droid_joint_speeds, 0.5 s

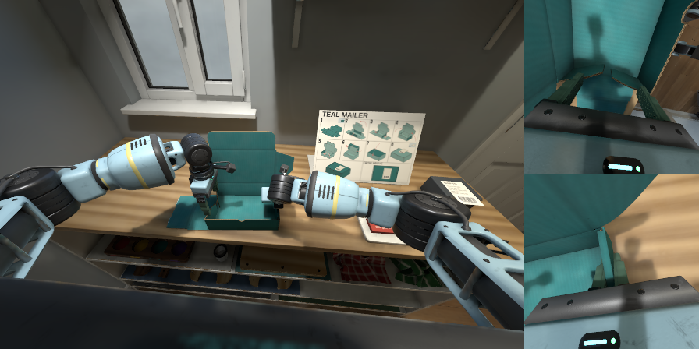R joints 78 14 -93 86 39 -72 77, 537 -9 30, 54 4 -84, 8 -100 1, 9. L joints 82 41 -82 96 79 -89 -35, 469 217 83, -1 -1 -100, -100 -2 1, 96. Torso joints 514. Base. Head 5 43. Camera 98 7 564, 73 6 -68, 9 -100 0

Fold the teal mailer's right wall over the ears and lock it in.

[-0.06, -0.02, -0.02, -0.09, -0.06, 0.07, -0.01, 0.94, 0.00, -0.01, 0.00, -0.02, 0.00, 0.00, -0.01, 0.12, -0.001, 0.000, 0.000, 0.000, 0.00, 0.00]
